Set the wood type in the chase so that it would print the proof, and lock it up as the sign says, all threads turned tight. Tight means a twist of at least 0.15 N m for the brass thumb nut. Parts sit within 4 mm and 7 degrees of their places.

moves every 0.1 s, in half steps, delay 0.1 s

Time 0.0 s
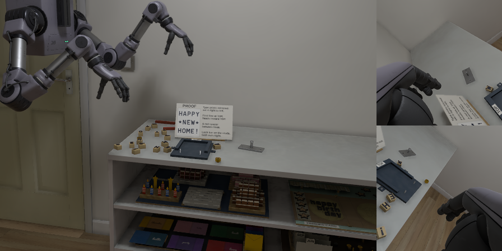C515 R424574622500600500598500482096t515488623i526605624m505606625r484606622l460602603e341571591 L486535706500600500402500518096t515512623i526395624m505394625r484394622l460398603e409546709

hold
R500494500 L500494500
R500482500e500482500 L500482500e500482500
R500466500e498464502 L500466500e498466500
R500452500e500452500 L500452500e500452500
R500446500e507452497 L500446500e504448501
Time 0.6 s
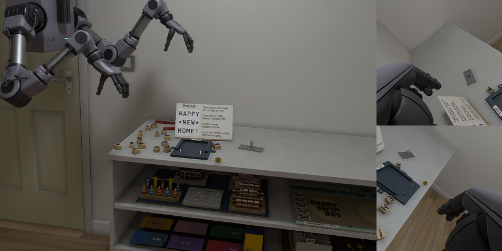C515 R424569622500600500598500482096t515488623i526605624m505606625r484606622l460602603e342567591 L486530706500600500402500518096t515512623i526395624m505394625r484394622l460398603e410542709

R502446500e507454497 L500446500e504450501
R500454500e502456500 L500454500e502454500
R498460500e498458500 L500460500e500458500
R500460500e498458500 L500460500e500458500
R502466500e493460503 L500466500e496462499
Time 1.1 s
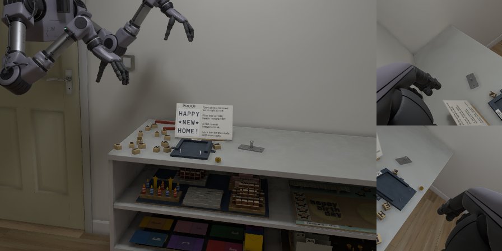C515 R424556622500600500598500482096t515488623i526605624m505606625r484606622l460602603e343555591 L486517706500600500402500518096t515512623i526395624m505394625r484394622l460398603e410530709

R500482500e491474505 L500482500e494478499
hold
hold
hold
hold
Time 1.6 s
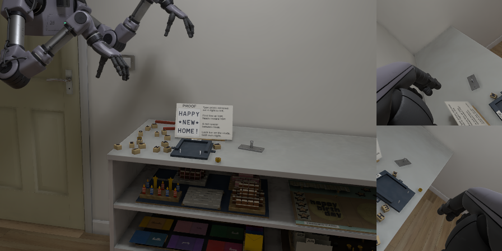C515 R424553622500600500598500482096t515488623i526605624m505606625r484606622l460602603e341550591 L486514706500600500402500518096t515512623i526395624m505394625r484394622l460398603e409524709

hold
B502498499
B507492497
B513484493
B519477490
L500500498 B524470487
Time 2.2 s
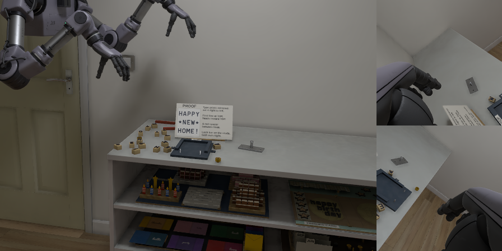C515 R426553616500600500598500481096t515488623i526605624m505606625r484606622l460602603e343550588 L488513699500600500402500519096t515512623i526395624m505394625r484394622l460398603e412524705

B529464484
B534457481
B538454480
B541450478
B543447477
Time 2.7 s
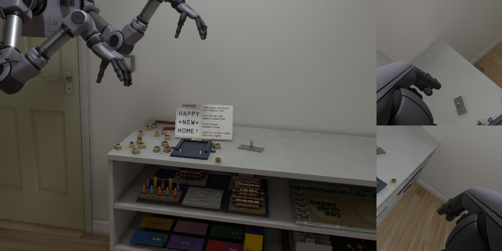C515 R433553586500600500597500475096t515488623i526605624m505606625r484606622l460602603e347549565 L501514665500600500403500525096t515512623i526395624m505394625r484394622l460398603e423524678

B544445476
B545444475
B545444475
B543446477
B541448478
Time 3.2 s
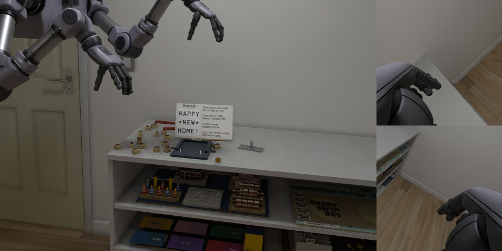C515 R439553544500600500594500466096t515488623i526605624m505606625r484606622l460602603e352549531 L514514617500600500406500534096t515512623i526395624m505394625r484394622l460398603e438524637

B537453479
B534458481
B531463483
B526469486
B521475489
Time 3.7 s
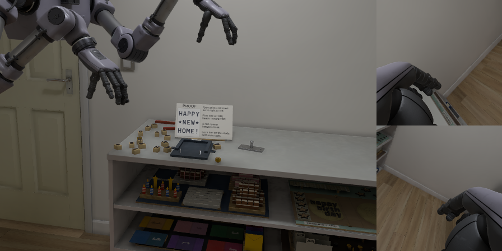C515 R442553510500600500592500460096t515488623i526605624m505606625r484606622l460602603e354549502 L521514578500600500409500540096t515512623i526395624m505394625r484394622l460398603e447524601

B514482493
B508490496
hold
hold
hold
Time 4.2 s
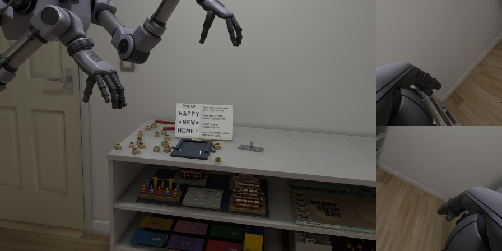C515 R442553501500600500591500458096t515488623i526605624m505606625r484606622l460602603e354549492 L523513566500600500409500542096t515512623i526395624m505394625r484394622l460398603e450524589

hold
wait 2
Lr500505501
Lr502528499l503515506
Lr505559477l510545501
Lr504557451l512561476
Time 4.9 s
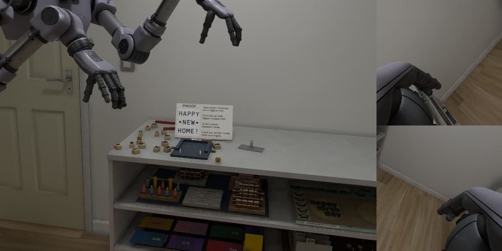C515 R442553501500600500591500458096t515488623i526605624m505606625r484606622l460602603e354549492 L523514566500600500409500542096t515512623i526395624m505394625r486415622l463409608e450524589

Lr502531449l508543452
Lr500505473l503516461
Lr500501493l500501483
Lr500500496l500500495
L498504504500502500500t500497501i500502501m500503500l500500496
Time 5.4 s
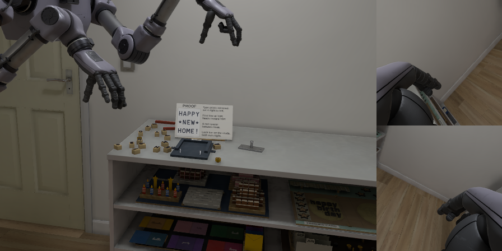C515 R442553501500600500591500458096t515488623i526605624m505606625r484606622l460602603e354549492 L523514566500600500409500542096t515512623i526395624m505394625r489461569l473463563e450524589

L495514513500506500500t500494501i499506501m500506500l500499497
L489534529500512502500t500491501i499509501m500509500
L479560551502522504500t500490500i499510500m500510500
L472584572503532506500t500490500i499509500m500511500
L463600585505540506500t500490500i499509500m500511500
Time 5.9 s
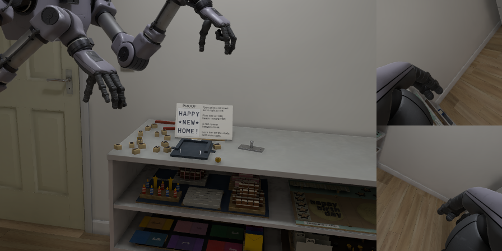C515 R442553501500600500591500458096t515488623i526605624m505606625r484606622l460602603e354549492 L520523574499600501415498553080t515501624i525407626m505405625r489460566l473462559e449531593

L458614593505544506500t500490500i499510500m500511500
L454618594505544506500t500489500i499511500m500510500
L452614592505544506500t500489500i499511500m500510500
L448610590505544506500t500497500i500501500m500502500
L445612589507544505500t501484498i500507499m500508498r500500498l500500499
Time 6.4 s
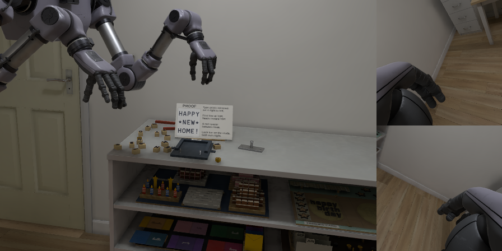C515 R442553501500600500591500458096t515488623i526605624m505606625r484606622l460602603e354549492 L508552598496600507442492581047t515485624i523423626m505422625r489460566l473462559e443555623

L441616589507546505500t499500500i500503500m500502500r500500501l500501500
L441614585506544503500t500499500i500503500m500503500r500500501l500500501
L437616585506544503500t500493499i500505499m500504500r500500501l500500499
L435616582504544504500t500501500i500501500m500500501l500499500
L432616580504544504500t500502500i500499500m500500501
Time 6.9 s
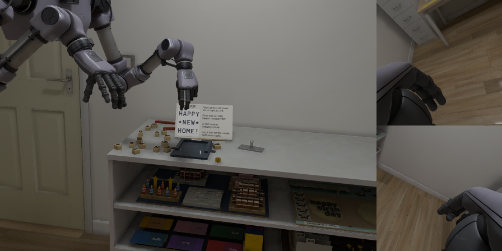C515 R442553501500600500591500458096t515488623i526605624m505606625r484606622l460602603e354549492 L492582621497599515480485597033t515476624i523428625m505427625r489460566l473462559e427564665

L432612576506544501500l500500501
L430614574506544499500
L429614572506542499500
L435608566506538499500
L445594550506532499500
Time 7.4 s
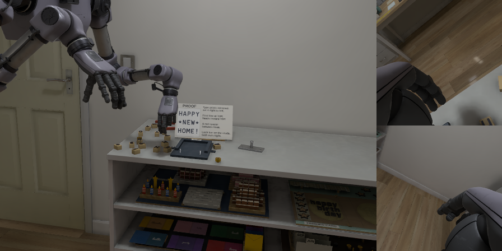C515 R442553501500600500591500458096t515488623i526605624m505606625r484606622l460602603e354549492 L474612641504598520519480596039t515480624i523426625m505426626r489460566l473462560e409559688

L460574535504522500500
L478548519502512498500
L491522507
L498506502500502500500
hold
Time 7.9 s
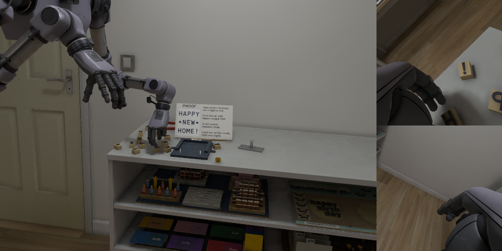C515 R442553501500600500591500458096t515488623i526605624m505606625r484606622l460602603e354549492 L466626648508597521532478592039t515480624i523426625m505426626r489460566l473462560e401560688

hold
hold
L502502498
L502508498
L502518498
L502524500
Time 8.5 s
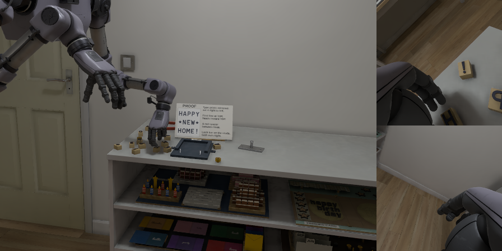C515 R442553501500600500591500458096t515488623i526605624m505606625r484606622l460602603e354549492 L467627648507598521533478592039t515480624i523426625m505426626r489460566l473462560e401560688

L500528500502500500500
L500528500t500499500i500501500m500503499
L500520498t500495500i500505500m500506499
L500512500
Li500505500m500505500
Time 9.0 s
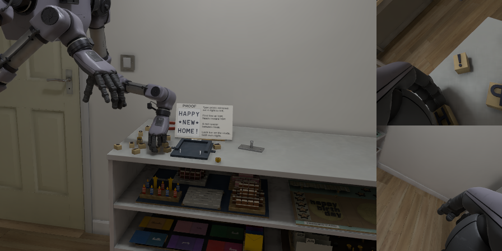C515 R442553501500600500591500458096t515488623i526605624m505606625r484606622l460602603e354549492 L467634648507597522533477592035t515479624i523428625m505429625r489460566l473462560e401562683

Lt500497500i500505500m500504500
Lt500502500m500499500
Lt500499500i500501500m500501500
Lt500493499i500501499m500502499r500500498l500500498
L500494500t501490498i500502499m500504499r500500497
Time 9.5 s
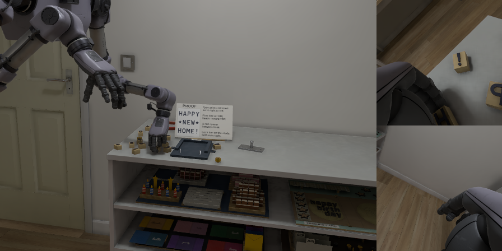C515 R442553501500600500591500458096t515488623i526605624m505606625r484606622l460602603e354549492 L467634648507597522533477592030t515478624i522433626m505432625r489460566l473462560e401562683

L502486500r500500497l500500497
L511474505500498500500t501492499i500504500m500505499r500500497
L523464510i500505499r500500497l500500498
L546458519500496500500r500500497l500500498
L567456525r500500497l500500498
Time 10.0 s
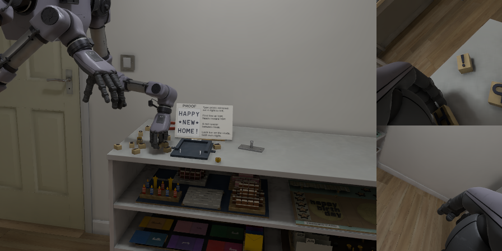C515 R442553501500600500591500458096t515488623i526605624m505606625r484606622l460602603e354549492 L469629649507597522532477592028t515476624i522432625m505433625r489460561l473462556e403561686

L586466533500494500500
L595480538500494500500i500503499r500499497l500499498
L599492539500494500500
L599496539500494500500
L601498539500492500500r500499499l500499498
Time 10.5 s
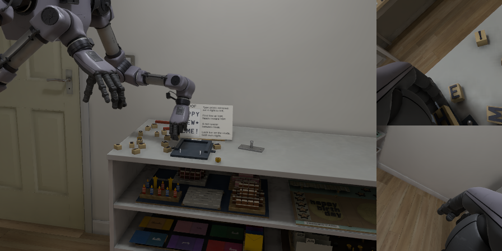C515 R442553501500600500591500458096t515488623i526605624m505606625r484606622l460602603e354549492 L491622657506597522528477593028t515476624i522433625m505434625r488459557l473461553e422556691

L597502540502492498500
L593510536502494498500
L578518530502496498500
L555524520500496500500
L532524513
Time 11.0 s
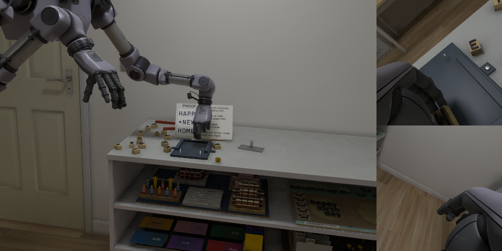C515 R442553501500600500591500458096t515488623i526605624m505606625r484606622l460602603e354550492 L515624667505597522522477595028t515476624i522433625m505434625r488458556l472460551e444552680

L513516505
hold
L500500500
hold
hold
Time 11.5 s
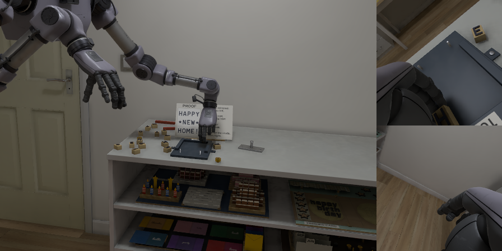C515 R442553501500600500591500458096t515488623i526605624m505606625r484606622l460602603e354549492 L519627669504597522521477595028t515476624i522433625m505434625r488458556l472460551e450550676

L500506500502502496500
L500512502501504492500
L500518502
L500518502
L502514500
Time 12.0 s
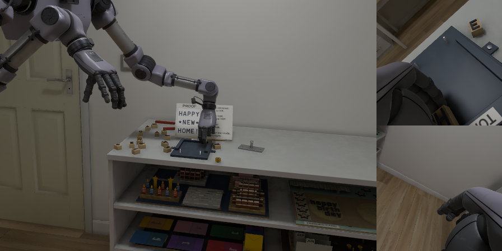C515 R442553501500600500591500458096t515488623i526605624m505606625r484606622l460602603e354549492 L520630669508597523522476595028t515476624i522433625m505434625r488458556l472460551e449551676

L500510502500500498500
L502504504
L501502506t500494499i500502500m500503499r500499500l500499500
Lt500498500i500501500m500501500
L500502502t500501500i500499500m500499500r500501500l500501500
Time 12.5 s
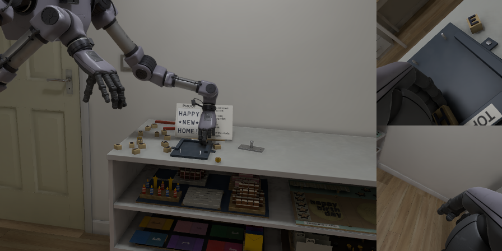C515 R442553501500600500591500458096t515488623i526605624m505606625r484606622l460602603e354549492 L520631670509597523521476595028t515476624i522432625m505433625r488458556l472460551e450551675

Lr500501500l500501500
Lt500501500i500499500m500499500
Lt500501500i500499500m500499500
Lt500503500i500497500m500497500
Lt500502500
Lt500501500i500497500m500499500
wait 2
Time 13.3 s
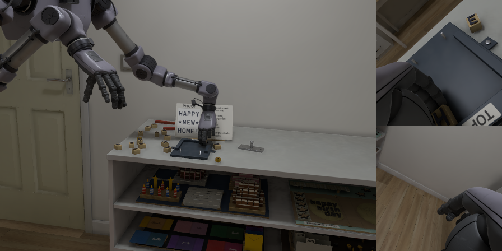C515 R442553501500600500591500458096t515488623i526605624m505606625r484606622l460602603e354549492 L520632670509597523521476595035t515480625i523429625m505430626r488458556l472461551e450550675

Li500498500
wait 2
L500492500
L498484500500502500500
L490468505500508500500t500499500i500501501m500498500r500501503l500501503
L481458512500516502500t500501500i500499501m500496500r500501505l500501504
L460462523500534502500i500499500r500502506l500502505
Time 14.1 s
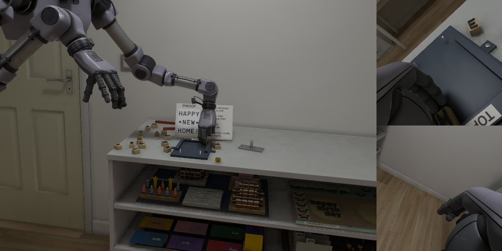C515 R442553501500600500591500458096t515488623i526605624m505606625r484606622l460602603e354549492 L520628670510597522524476594036t515480625i523427625m505429626r488459557l473461552e448551677

L443476530500550502500r500501506l500501505
L426490540500564502500r500500505
L420498545500570504500l500500502
L415500548500574504500l500500501
L413500548500576504500
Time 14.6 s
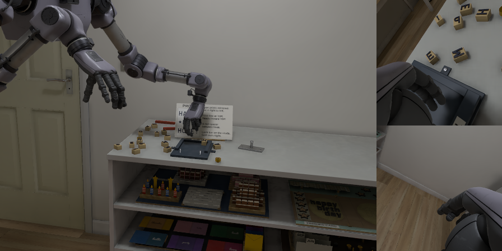C515 R442553501500600500591500458096t515488623i526605624m505606625r484606622l460602603e354549492 L505622678518597517563476573039t515480625i523426625m505426626r489460565l473463559e437550691

L417502547502574502500
L418504545502574502500
L424510545502568504500
L436518537502558504500
L456522525500540502500
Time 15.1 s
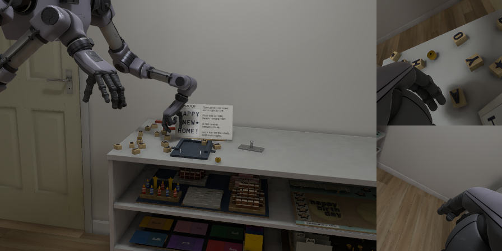C515 R442553501500600500591500458096t515488623i526605624m505606625r484606622l460602603e354549492 L483623690523597504596477517039t515481625i523426625m505426626r489460566l473463559e422546704

L471522515500524500500
L489512507500512500500
hold
L500500500
hold
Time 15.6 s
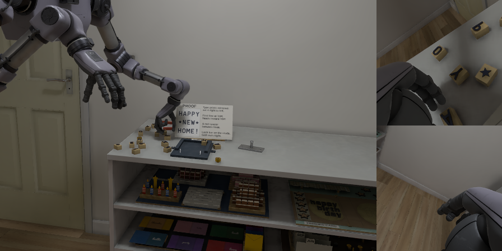C515 R442553501500600500591500458096t515488623i526605624m505606625r484606622l460602603e354549492 L476627694523597499597477496039t515481625i523426625m505426626r489460566l473463559e416547705

L500502500
L500504498
L500508498
L498516498
L500522500
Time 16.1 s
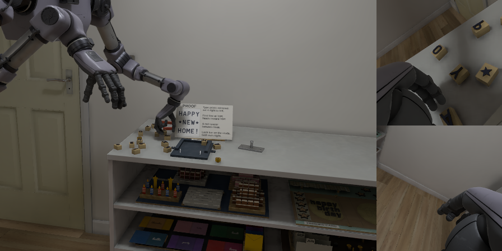C515 R442553501500600500591500458096t515488623i526605624m505606625r484606622l460602603e354549492 L476628694523597499597477496039t515481625i523426625m505426626r489460566l473463559e416547704

L500526500
L500526500t500498500i500501500m500502500
L500520500t500494500i500504500m500506500
L500512498i500504500
Lt500495500i500504500m500506500
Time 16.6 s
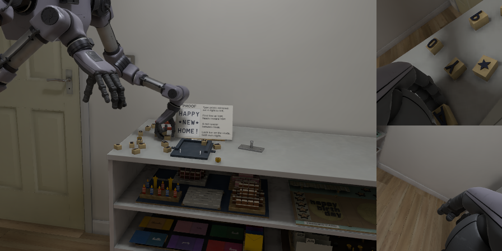C515 R442553501500600500591500458096t515488623i526605624m505606625r484606622l460602603e354549492 L476634693523597499597477496033t515477625i523429625m505430626r489460566l473463559e416551699

Lt500500499i500504500m500503500
Li500505500m500500499
Lt500497499i500500499m500502499
L500500500500498500500t501491499i500500499m500504499r500500499l500500499
L508494495500492500500t501489499i500502500m500505499r500500497l500500497
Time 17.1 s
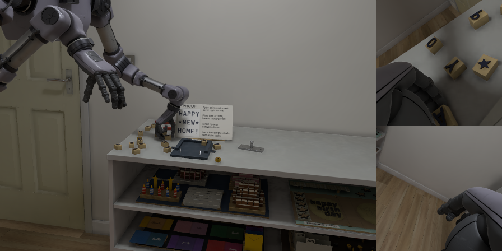C515 R442553501500600500591500458096t515488623i526605624m505606625r484606622l460602603e354549492 L476634693523597499597477496029t515476624i522432625m505432625r489460566l473463559e416552699

L517486490500482500500i500504500
L534474480500466500500m500506498r500500497l500500497
L549462468500450500500t500493498r500500497
L562456459500436500500l500500498
L568460456500428500500t500492498r500500497l500499498
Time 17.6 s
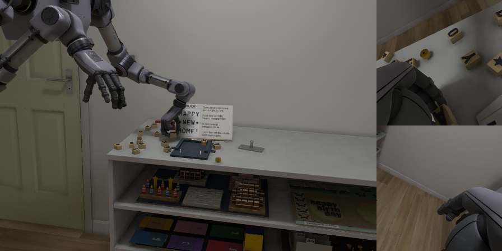C515 R442553501500600500591500458096t515488623i526605624m505606625r484606622l460602603e354549492 L484628688522597506594477525028t515474624i522431625m505432626r489460561l473463555e422551699

L572470456500424500500
L573480454500424500500r500499497l500499498
L575490451500422500500
L571500454500426498500
L564510461500432498500r500499499l500499499
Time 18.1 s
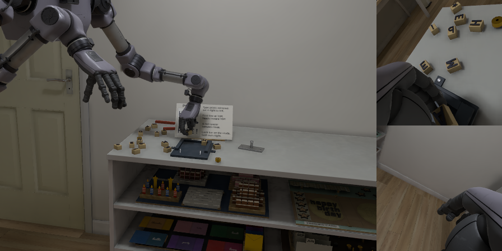C515 R442553501500600500591500458096t515488623i526605624m505606625r484606622l460602603e354550492 L503622677512597519557477579027t515475624i522432625m505433626r488459557l473461552e435550692

L557520466500440498500
L540524476500460498500
L523524485500476500500
L509518493500488500500
hold
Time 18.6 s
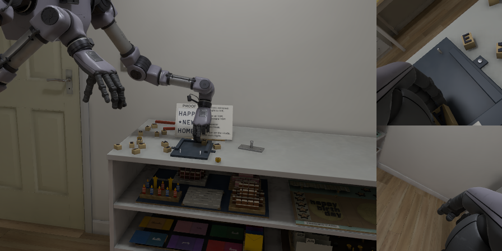C515 R442553501500600500591500458096t515488623i526605624m505606625r484606622l460602603e354550492 L514628670504597522521477595027t515475624i522432625m505433626r488458556l472461551e443552682

hold
hold
hold
hold
L500502504498500498500
L501506506496500498500
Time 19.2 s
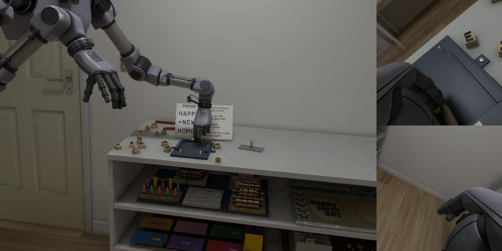C515 R442553501500600500591500458096t515488623i526605624m505606625r484606622l460602603e354549492 L514628670504597522520477595027t515475624i522432625m505433626r488458556l472461551e443552681

L500512504
L502516502
L504514500
L508510503
L512504503
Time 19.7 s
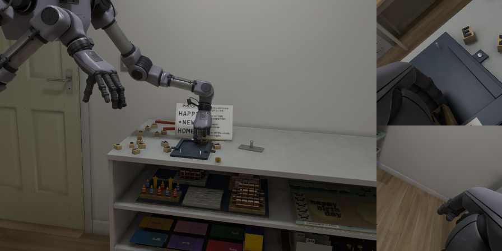C515 R442553501500600500591500458096t515488623i526605624m505606625r484606622l460602603e354549492 L514631671505598521520479596027t515475624i522432625m505433626r488458556l472461551e445552680

L512502503t501494499i500503499m500505498r500499499
Lt500498500i500501500m500502500r500499500
Lt499500500i500499500m500499500r500501500
Lt499501500r500501501
Lt500501500i500499500m500499500
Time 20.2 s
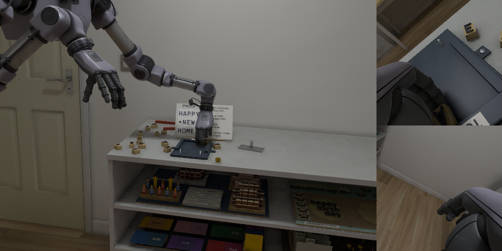C515 R442553501500600500591500458096t515488623i526605624m505606625r484606622l460602603e354549492 L516631671505598521520479596030t515475624i523430626m505431626r488458556l472461551e448551678

Lt500502500i500499500
Lt500503500i500497500m500498500
Lt500504500i500498500m500498500
hold
Lt500500499
Lt500499500i500499500
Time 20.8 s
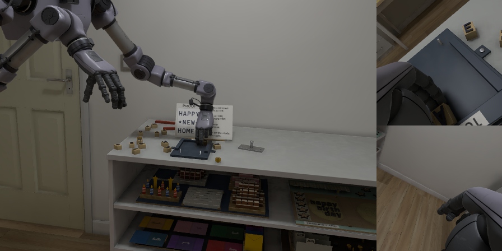C515 R442553501500600500591500458096t515488623i526605624m505606625r484606622l460602603e354549492 L516632671505598521520479596035t515478624i523428625m505428626r488458557l472461551e448551678

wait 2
L500498498i500499500
L500496496
L500490496m500499499r500501502l500501502
L500482498r500501505l500501504
L500466500i500501500r500501505l500501505
L500454500t500502500i500499500m500498500r500501506l500501505
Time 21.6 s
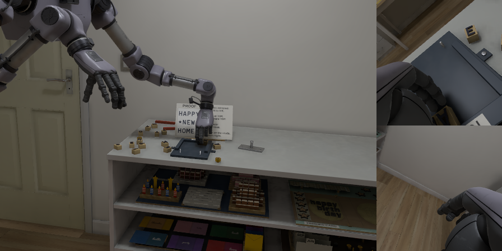C515 R442553501500600500591500458096t515488623i526605624m505606625r484606622l460602603e354549492 L516629671505598521520479596036t515478624i523427625m505428625r489459560l473462554e447551679

L500460500l500501504
L498474500r500500503
L498488500
hold
hold
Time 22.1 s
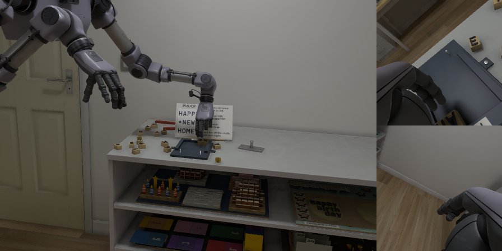C515 R442553501500600500591500458096t515488623i526605624m505606625r484606622l460602603e354549492 L516621671505598521520479596039t515480624i523426625m505426625r489460566l473463559e444550684

hold
B496502497
B487506487
B473512474
B460518461
B450523452
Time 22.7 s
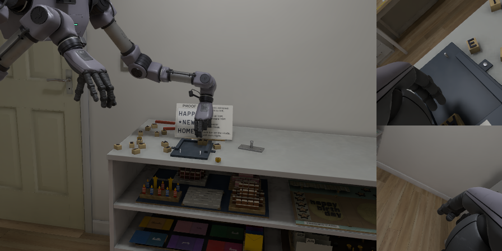C515 R432553503500600500589500454096t515488623i526605624m505606625r484606622l460602603e347549497 L514621669506598520525479594039t515480624i523426625m505426625r489460566l473463559e443550686

B446526448
B447525449
B452523453
B462518463
B475512476
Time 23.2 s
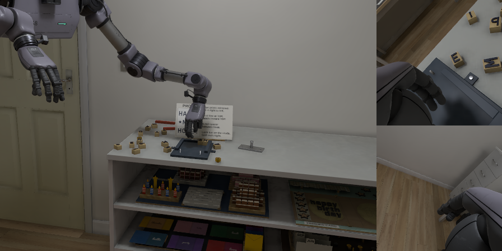C515 R395553518500600500579500439096t515488623i526605624m505606625r484606622l460602603e310549526 L505621666509598519541479588039t515480624i523426625m505426625r489460566l473463559e439550695

B489506488
hold
hold
hold
hold
